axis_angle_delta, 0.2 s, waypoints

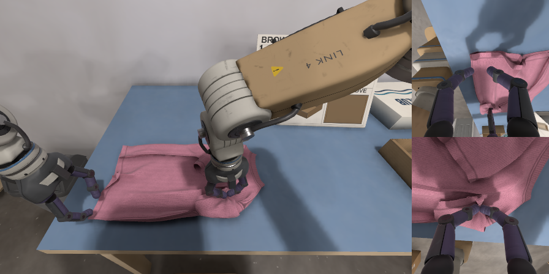R 333 -53 822, 2 -11 -99, 20 -97 11, 0, tips 0 -9 143, 0 6 142. L 295 263 853, 1 -24 -97, 100 -1 1, 24, tips 0 21 146, 0 -20 147. Base. Head 0 45. Camera 116 3 1244, 70 0 -71, 0 -100 0

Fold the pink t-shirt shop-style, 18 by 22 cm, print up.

right position: 0.0 0.2 0.0; rotation: -0.99 0.13 0.02 0.6; thumb: 0.0 1.2 -0.5; index: 0.0 -1.7 -0.8
left position: -0.6 0.0 -0.7; rotation: -0.08 0.96 -0.28 0.3; gripper: 2.4; thumb: 0.0 0.0 0.0; index: 0.0 0.0 0.0
